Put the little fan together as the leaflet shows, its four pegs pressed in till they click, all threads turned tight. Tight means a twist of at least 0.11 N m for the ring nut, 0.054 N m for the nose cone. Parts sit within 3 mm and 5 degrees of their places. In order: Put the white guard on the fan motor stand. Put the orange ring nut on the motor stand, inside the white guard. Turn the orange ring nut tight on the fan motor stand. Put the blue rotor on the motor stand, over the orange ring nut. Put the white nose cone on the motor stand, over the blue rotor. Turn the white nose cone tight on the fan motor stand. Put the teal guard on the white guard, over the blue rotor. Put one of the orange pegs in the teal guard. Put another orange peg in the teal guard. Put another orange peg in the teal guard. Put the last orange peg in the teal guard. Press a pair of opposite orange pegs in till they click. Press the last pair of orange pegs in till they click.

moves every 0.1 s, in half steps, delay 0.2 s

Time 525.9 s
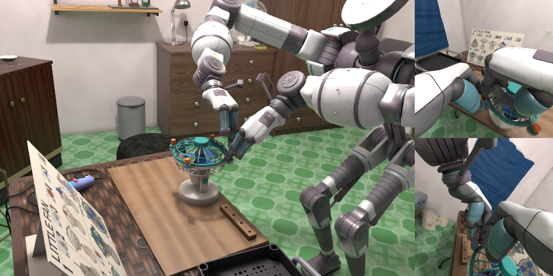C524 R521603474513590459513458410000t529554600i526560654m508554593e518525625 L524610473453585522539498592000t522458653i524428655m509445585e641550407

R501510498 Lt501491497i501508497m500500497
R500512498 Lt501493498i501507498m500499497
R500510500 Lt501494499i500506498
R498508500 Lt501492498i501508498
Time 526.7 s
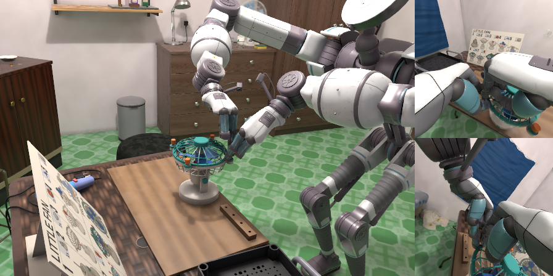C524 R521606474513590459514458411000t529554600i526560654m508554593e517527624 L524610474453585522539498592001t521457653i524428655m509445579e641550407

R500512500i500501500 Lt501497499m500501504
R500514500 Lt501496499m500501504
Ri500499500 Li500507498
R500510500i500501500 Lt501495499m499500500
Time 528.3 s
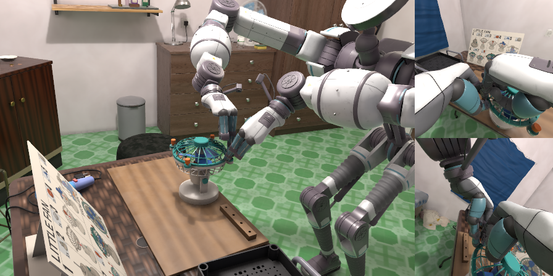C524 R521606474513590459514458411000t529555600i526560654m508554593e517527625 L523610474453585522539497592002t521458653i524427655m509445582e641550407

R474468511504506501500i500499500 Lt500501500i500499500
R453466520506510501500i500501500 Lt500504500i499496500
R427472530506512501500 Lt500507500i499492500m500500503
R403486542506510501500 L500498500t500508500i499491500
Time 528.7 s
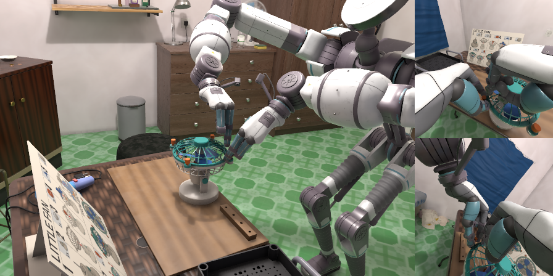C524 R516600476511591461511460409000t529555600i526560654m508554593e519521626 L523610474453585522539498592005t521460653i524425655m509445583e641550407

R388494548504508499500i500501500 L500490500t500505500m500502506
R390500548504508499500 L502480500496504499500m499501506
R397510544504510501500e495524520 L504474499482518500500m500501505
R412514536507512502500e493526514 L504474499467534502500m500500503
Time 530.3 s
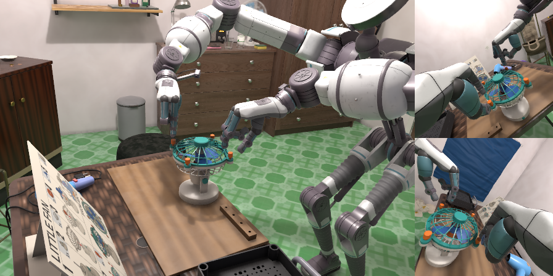C524 R479604492506594466498466406000t529554600i526560654m508554593e518526632 L525602473466594495590534529017t521468653i523416655m509445593e651538406

Lt540479495i500468499m499497524
Lt560455479i506431485m496455558
Lt553436459i513419468m494390545
Lt518429447i511448472m499372502
Lt491447458i509478483
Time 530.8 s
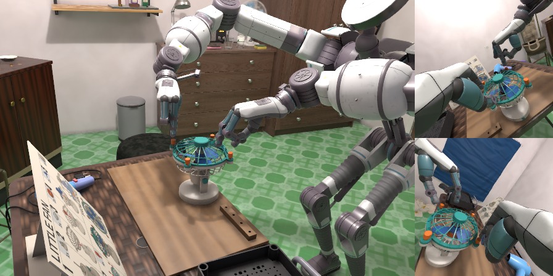C524 R479604492506594466498466406000t529554600i526560654m508554593e518526632 L525602473466594495590534529024t574438643i525364649m505423641e651538406

Lt487474478i504495495m503474484
Lt489492496i500506506m501497497
Lt496510508i491533524m499536522
Lt490527515i488572532m500596516
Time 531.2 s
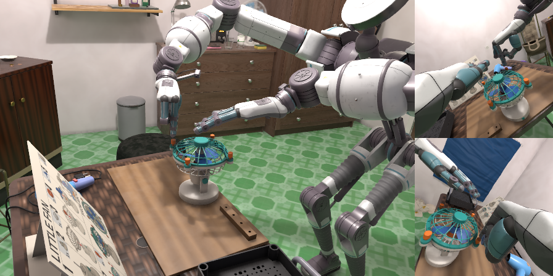C524 R479604492506594466498466406000t529554600i526560654m508554593e518526632 L525602473466594495590534529034t578376593i537328626m506315631e652538406

Lt479544513i491590521m502617476
Lt464553500i498577504m503586442
Lt466544492m503535449
Lt478525493
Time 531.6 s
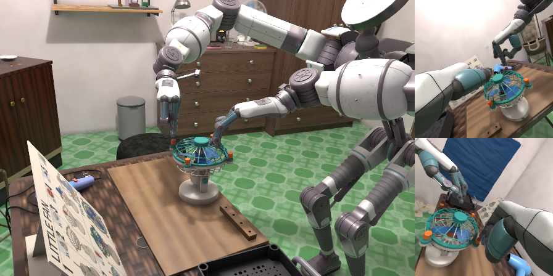C524 R479604492506594466498466406000t529554600i526560654m508554593e518526632 L525602473466594495590534529000t553417608i524422658m507438617e652538406

Lt489510495i501504499m500502493
Lt496501496i501504499
R500502500 L498506500t498501498e498496500
R500506498 L498512499t498500498e496500501
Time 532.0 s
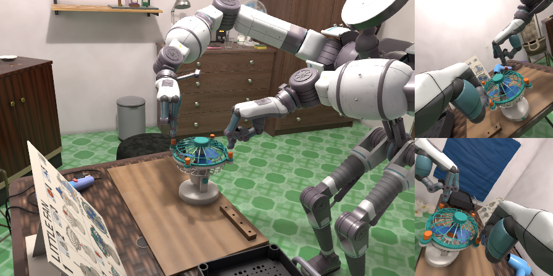C524 R479604492506594466498466406000t529554600i526560654m508554593e518526632 L525602473466594495590534529000t532445603i526437655m508446593e652538406

R500512498 L498516499e494504501
R500516500 L500518498t499499498
R500514500 L500516500t499499498
R500514500 L500516502
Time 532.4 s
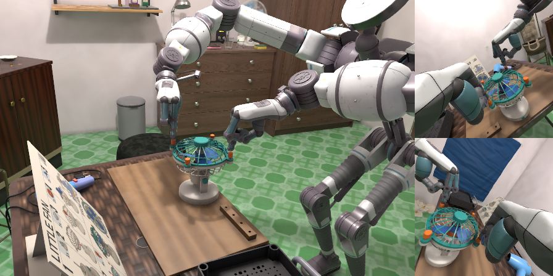C524 R479606492506594466498466406000t529554600i526560654m508554593e518527632 L524605473466594495590534529000t531446602i526439654m508446593e651538406

R500516500 L500516502
R500522500500500500500 L500520500i500502499
R498526499i499501501 L498524499
R498528499 L498526499
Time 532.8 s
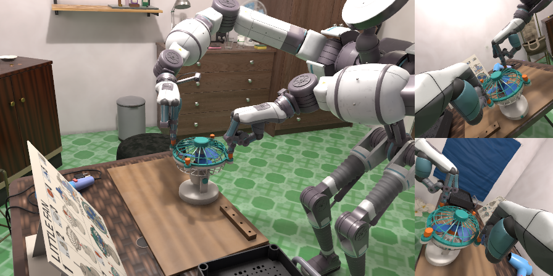C524 R479607492506594465498466406000t529554600i526560654m508554593e518528632 L525606473466594495589534529000t530445600i526439654m508446593e650540406

R498530499i499500500 L498528499i500503499
R498530499i500502501 L498528499i500504499
Ri500497499 L496526499i501505498
R496530499 Li500504499
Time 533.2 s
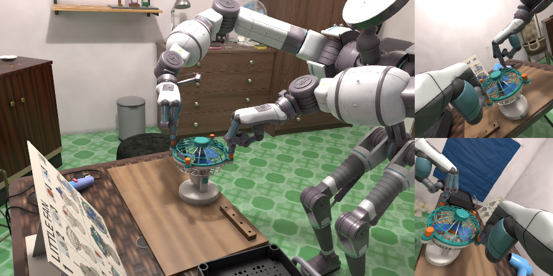C524 R479608492506593465498465406000t529555600i525563655m508554593e517529632 L525608473465594495589535529000t530445600i526439654m508446593e650541406

Ri501496499
L498522499i500502500
Ri500497499 Li501505498
Li501504499
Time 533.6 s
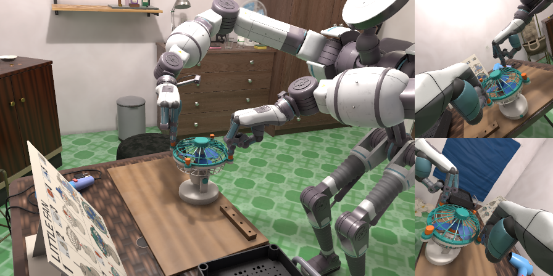C524 R479608492506593465498465406000t529555600i526561654m508554593e517530632 L524608473465594495589535529000t530445600i526439654m508446593e650541406

hold
Ri501496498 Li500503499
Ri501495498 Li500504499
Re500496492
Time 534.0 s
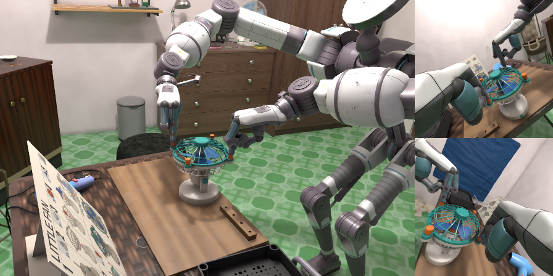C524 R479608492506593465498465406000t529555600i525562654m508554593e517530632 L524608473465594495589535529000t530446600i526440654m508446593e650541406

R500522498e502484485
Ri500498500e505472480
Re506468476
R500522500502500500500i500497499e506470474 Li501505498
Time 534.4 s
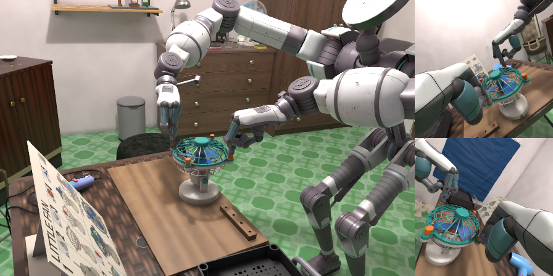C524 R479609492506593465498465406000t529555600i526562654m508554593e518526630 L524608473465594495589535529000t530445600i526440654m508446593e650541406

Ri501495498e508468473
R498522499e507470471 Li501506498
Ri501495499e507472471
R498518500i500497499 L500518498i501507498
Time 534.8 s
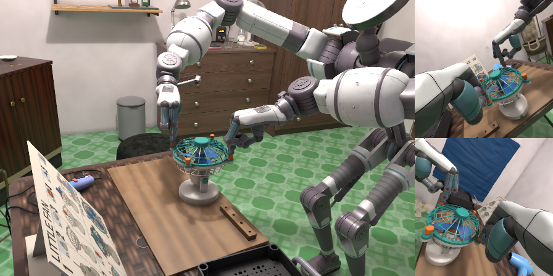C524 R479609492506593465498465406000t529555600i526561654m508554593e520519626 L524608473465594495589535529000t530445600i526440654m508446593e650541406

R500512500i500496499 L498512499i501505498
R498506500i501495498e500500502 L498506499e499492502
R498498499i501493498e499502504 L500498498i501505498e503488503
R500490500i501492497e501500506 L500490500e500488500
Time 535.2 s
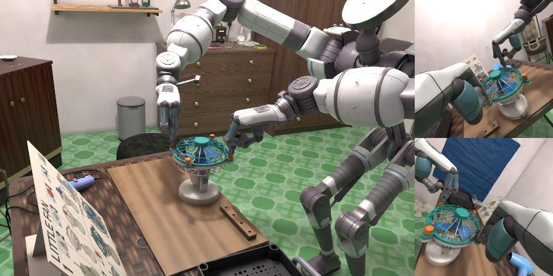C524 R479608492506594465498465406000t529555600i526561654m508554593e521516624 L524608473466594495589534529000t530445600i526441653m508446593e650541406

R500480502i501494498e504494507 L500480500e502488500
R505478503500502500500e504490509 L498478500i501505498e504486501
R509478504500504500500i500502501e507486513 L493478498500502500500i500501500
R525486508502514500500e512478524 L477486489500506500500i500499500
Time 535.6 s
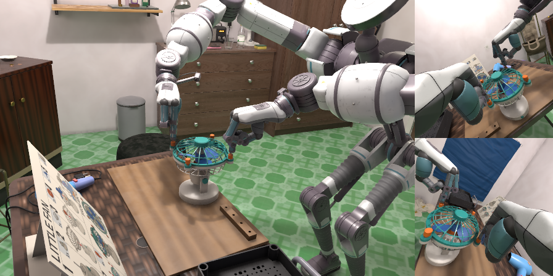C524 R479605492506594465497466406000t529555600i526557653m508554593e521516626 L524604473466594495590534529000t530445600i527445652m508446593e651538406

R541488517502524500500i500502501e523462536 L458488479500510500500i500498501
R568488525502536501500e539434540 L436490473500516500500i500498500
R589492534502546501500 L422494466502520500500
R597492536498552500500e547426532 L412494460500522500500e468490514
